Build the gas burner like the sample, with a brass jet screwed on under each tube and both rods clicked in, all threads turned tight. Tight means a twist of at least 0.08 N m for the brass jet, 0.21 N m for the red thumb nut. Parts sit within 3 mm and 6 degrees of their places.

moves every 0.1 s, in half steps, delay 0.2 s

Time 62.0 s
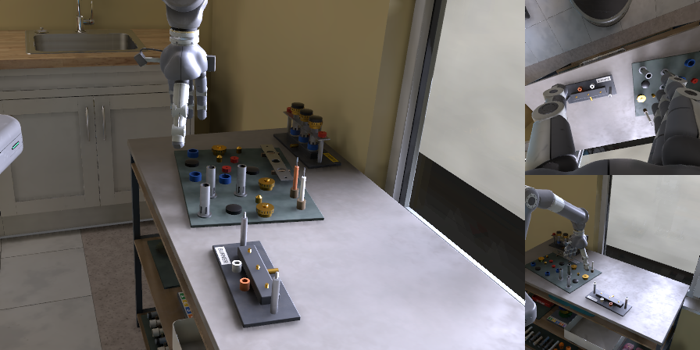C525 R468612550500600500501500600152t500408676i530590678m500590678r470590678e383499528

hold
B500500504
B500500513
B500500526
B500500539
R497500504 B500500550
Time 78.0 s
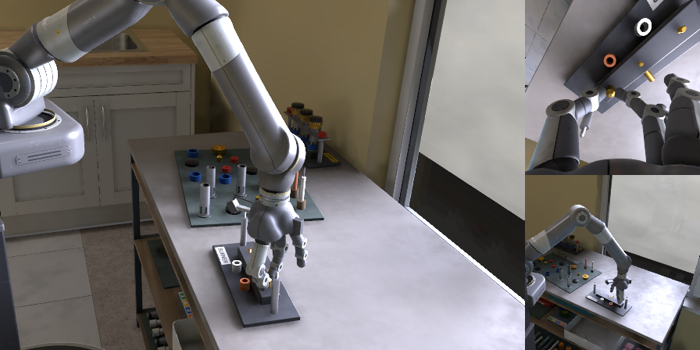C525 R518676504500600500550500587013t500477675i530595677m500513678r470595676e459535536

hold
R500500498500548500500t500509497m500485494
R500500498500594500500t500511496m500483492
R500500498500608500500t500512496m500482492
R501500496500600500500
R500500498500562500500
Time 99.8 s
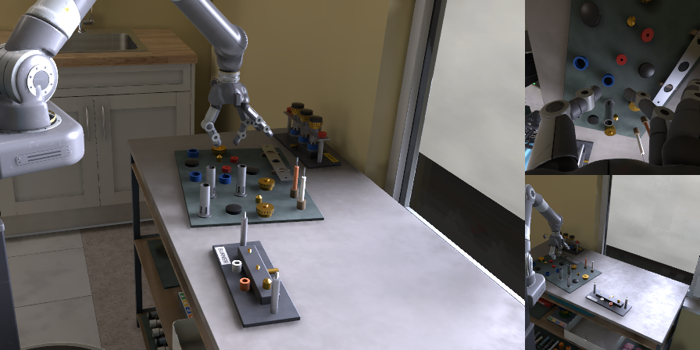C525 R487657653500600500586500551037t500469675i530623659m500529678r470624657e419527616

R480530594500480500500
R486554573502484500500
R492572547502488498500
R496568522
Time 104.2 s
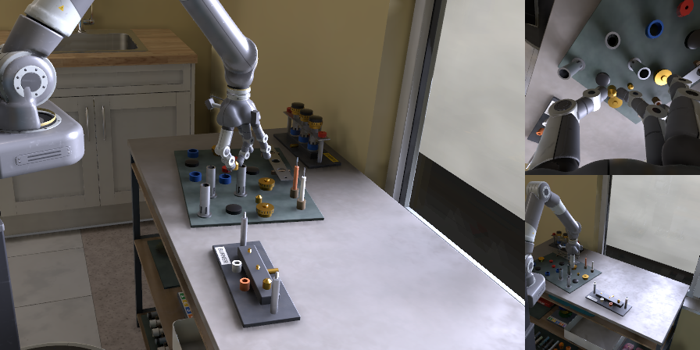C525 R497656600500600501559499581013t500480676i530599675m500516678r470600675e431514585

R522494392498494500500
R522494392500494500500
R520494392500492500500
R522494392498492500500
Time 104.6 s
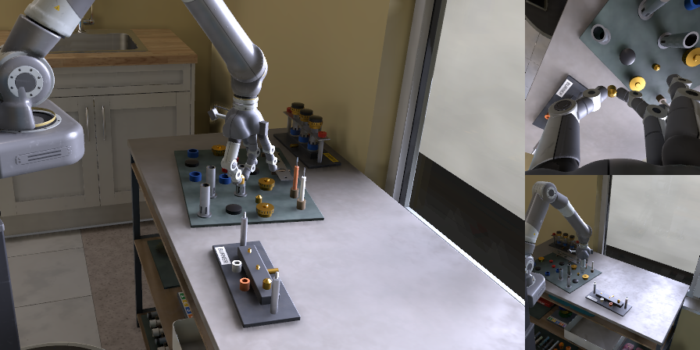C525 R502654576500600500554500584013t500480676i530599675m500516678r470600675e435513574

R521494394498492500500
R521494394500492500500
R522494392500492500500
R521498394498492500500
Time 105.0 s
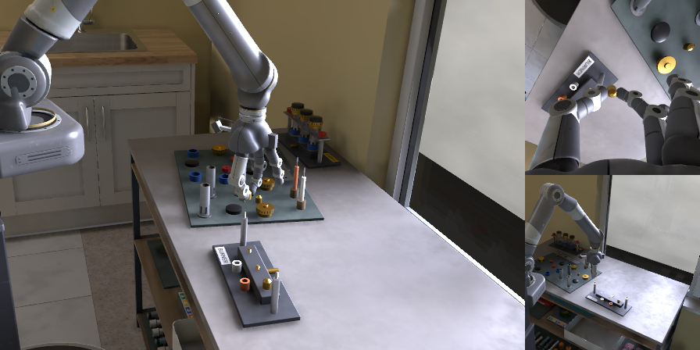C525 R507653552500600500549500587013t500480676i530599675m500516678r470600675e439513563

R521508396498494500500
R520526402500494500500e534528455
R514556425500494500500e543540462
R510578453e547546471
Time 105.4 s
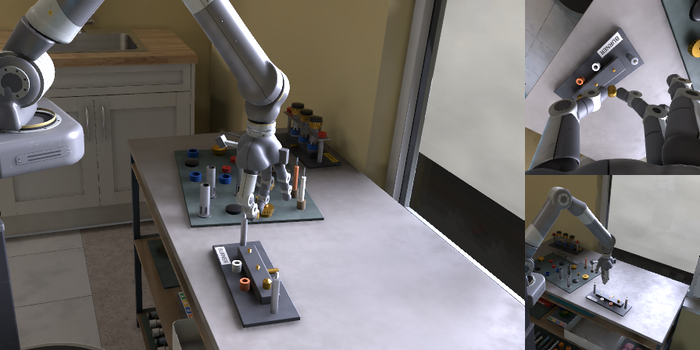C525 R511654529500600500544500590013t500480676i530599675m500516678r470600675e445518552

R504572478498498498500e537540482
R501554496e526528490
R500528502e512514498
R500508502
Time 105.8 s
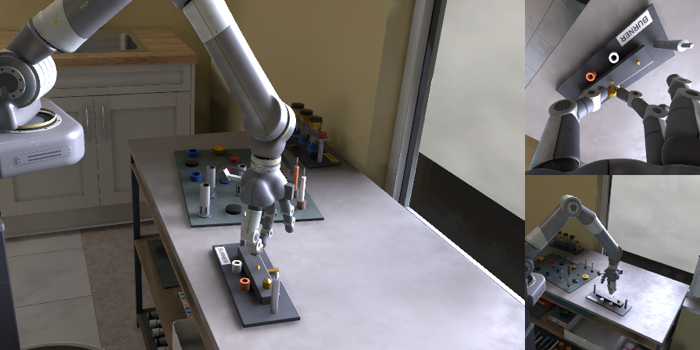C525 R513669519500600500541500591013t500480676i530599675m500516678r470600675e454527547

hold
hold
hold
R500502500
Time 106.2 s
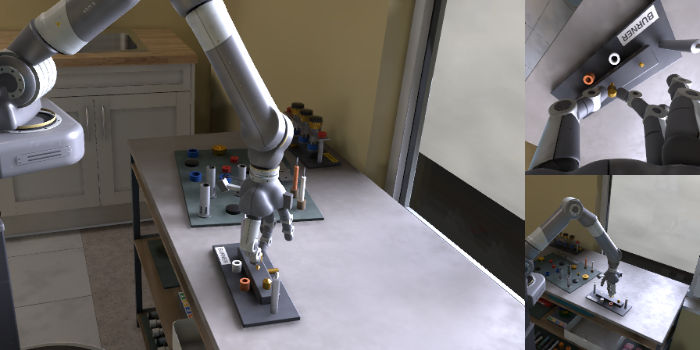C525 R513671520500600500541500591013t500480676i530599675m500516678r470600675e454527547

R500506500
R500508500
R500510500
R500510500
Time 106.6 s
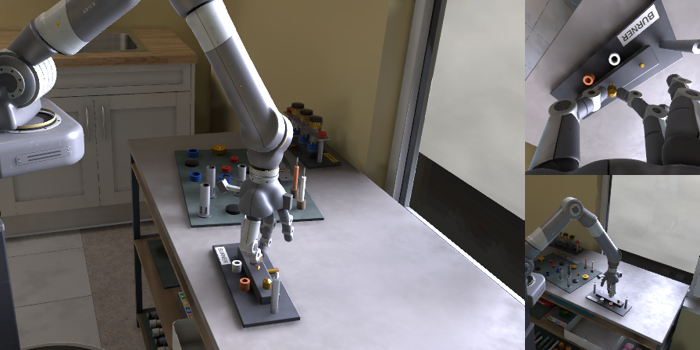C525 R513672520500600500541500591013t500480676i530599675m500516678r470600675e455528547

R500510500
R500510500
R500510502
R500510502
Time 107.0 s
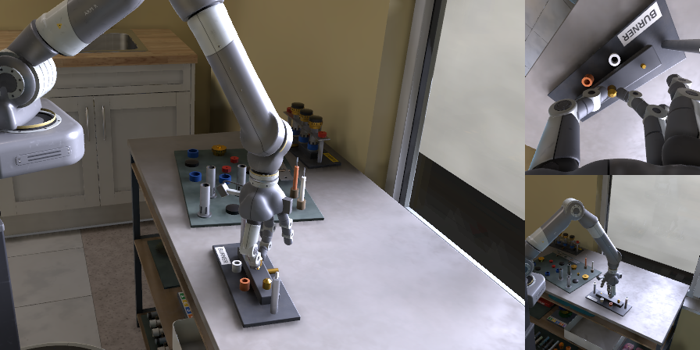C525 R513674520500600500541500591013t500480676i530599675m500516678r470600675e456529547

R500510500
hold
R500500500
hold
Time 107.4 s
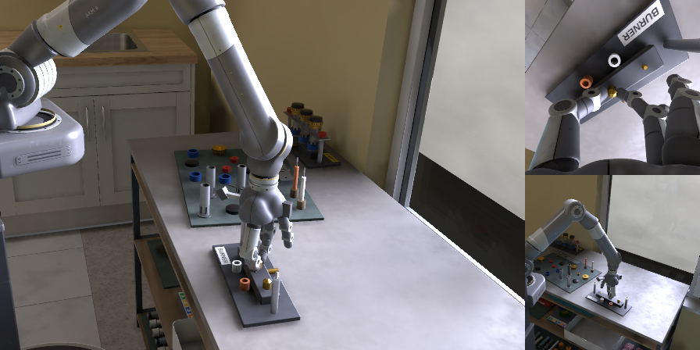C525 R513676520500600500541500591013t500480676i530599675m500516678r470600675e457530547

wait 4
R500500500500546500500
R500500500500592500500t500511496i500499500m500483493
R500500500500608500500t500512496m500482492
R500500500500602500500i500499500m500481492
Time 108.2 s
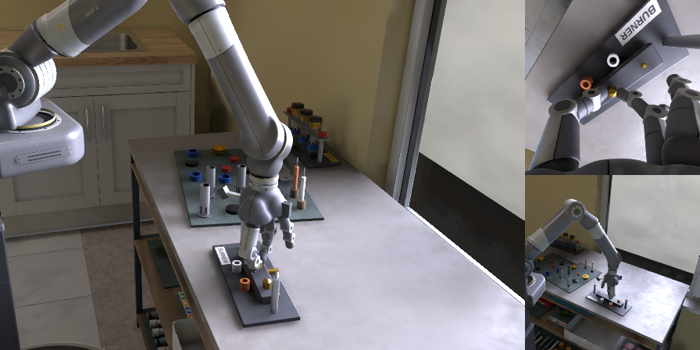C525 R513676520500600500562500579013t500480676i530599675m500516678r470600675e457531550

R500500500500564500500i500498501
hold
hold
hold
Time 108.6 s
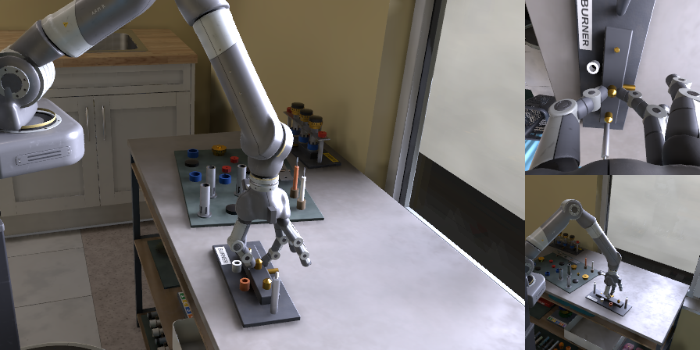C525 R513676520500600500595500530012t500480676i530597676m500515678r470600675e459533556

Rt500506498m500490497
R497500504t500499500i500501500m500499500
R491500519t500498500m500501500
R484500534t500497500m500502500
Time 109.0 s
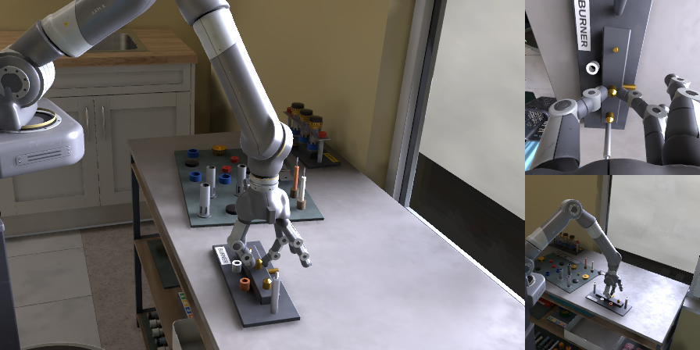C525 R513676520500600500595500531014t500479676i530596676m500516678r470600675e459532556

R477500518t500497500m500503499
R473498492t500498500i500511493m500504500r500510494
R488500476i500514491r500517489
R502500474i500516490m500502500r500518487
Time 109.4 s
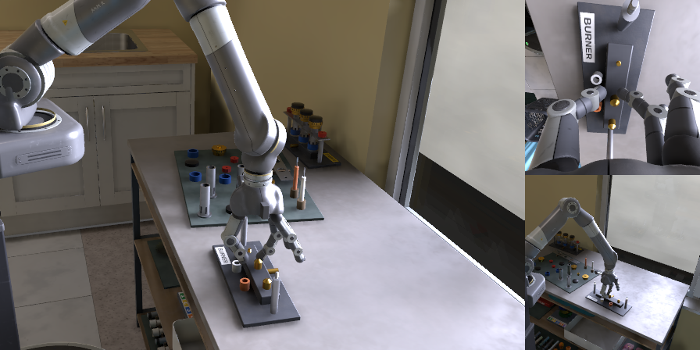C525 R509676523500600500595500531019t500477676i530598675m500519678r470601674e457530557

R506500466500502500500i500515490r500512491e508510489
R503500458m500499500r500507495e508510489
R497502459e505506485
R494502473m500489498e504506487
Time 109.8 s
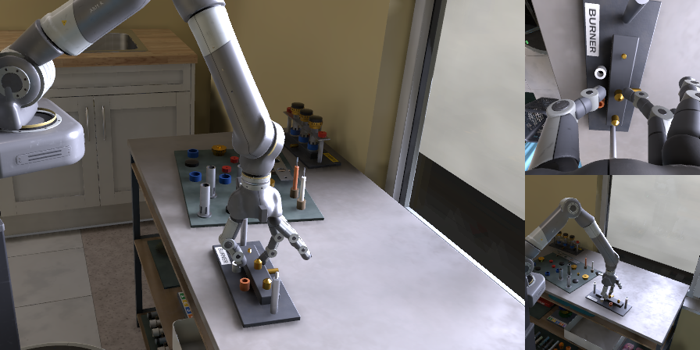C525 R510675518501600501595499531031t500476676i530617663m500531680r470619662e457531555

R514502490m500486497e509512497
R536500504m500485496e515520507
R545500511m500490497e516520511
R538500514i500503498m500499500r500501499
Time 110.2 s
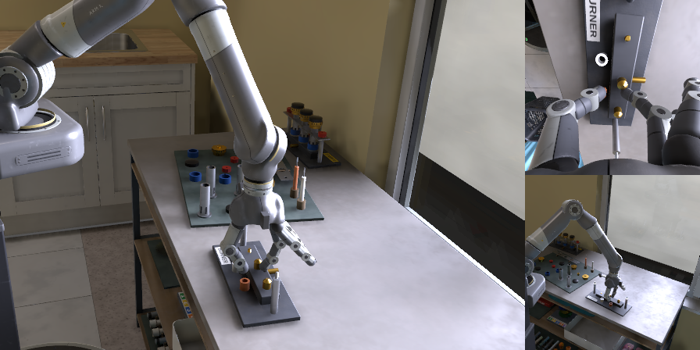C525 R513676515500600500595499530020t500476676i530619662m500520678r470620661e459533554

R517500519i500504497m500504501r500503497
R500500524i500504497
R498500536m500504501
R500500547t500503499
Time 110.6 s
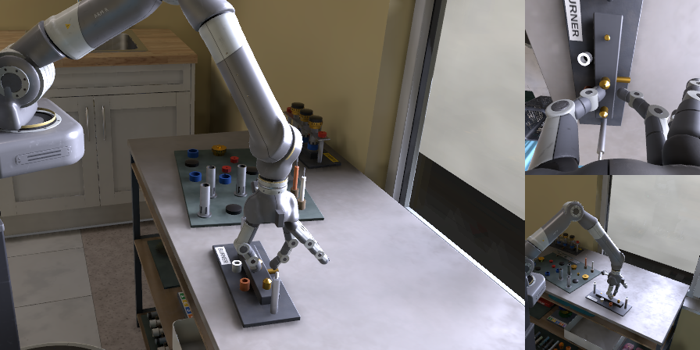C525 R517676517500600500595500531022t500474676i530623659m500519678r470622659e461535556

R504500547t500507498i500501499
R506502535t500512497
R490502514t500514497
R464500494500500500500t500513497i500502498
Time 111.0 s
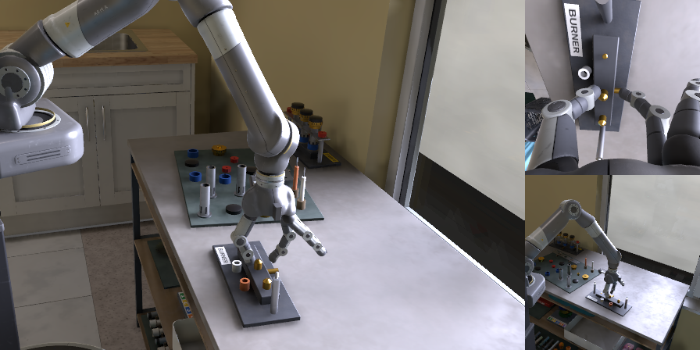C525 R517676525500600500595500531028t500470677i530622659m500521678r470623658e460534560

R454498484
R461498479t500499500i500503497r500501499
R482500477t500496501
R500500474i500504496
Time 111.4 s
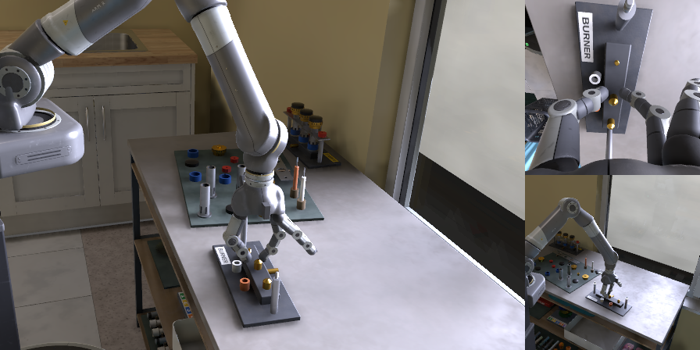C525 R509676523500600500595500531017t500481675i530621660m500521678r470623658e457530558

R505500468t500497501
R500502462m500496499
R496502465i500503497m500491498
R496502475m500487497
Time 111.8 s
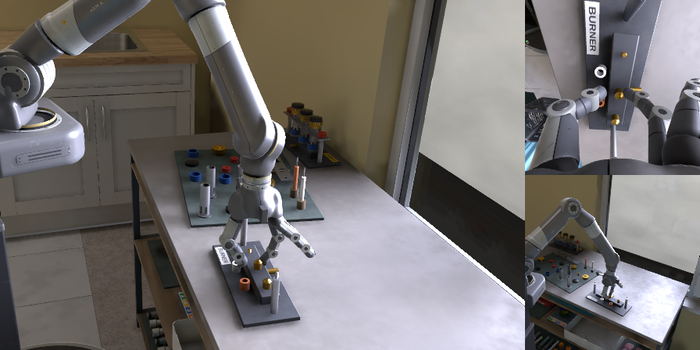C525 R510676518500600500595500531031t500477676i530621660m500531680r470624657e458531554

R513500492m500485496
R534500504i500503497m500486496
R543500511m500490497
R538502514m500500501
